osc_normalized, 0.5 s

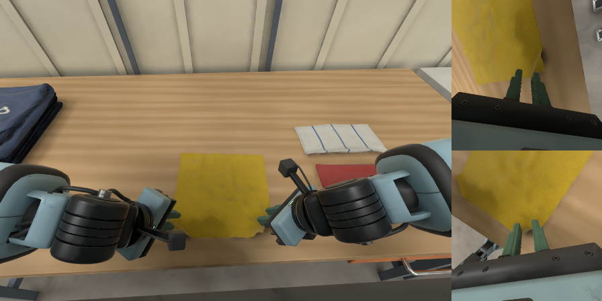R 357 -106 874, 32 36 -88, 66 -75 -7, 20. L 360 108 874, 37 -25 -90, -73 52 -44, 18. Base. Head -3 50. Camera 183 -4 1323, 64 -3 -77, -5 -100 0

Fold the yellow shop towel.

[0.012, -0.006, 0.023, -0.026, 0.002, 0.044, 0.27, 0.015, 0.005, 0.014, 0.015, 0.028, 0.030, 0.27, 0.000, 0.000, 0.000, 0.000, 0.000]
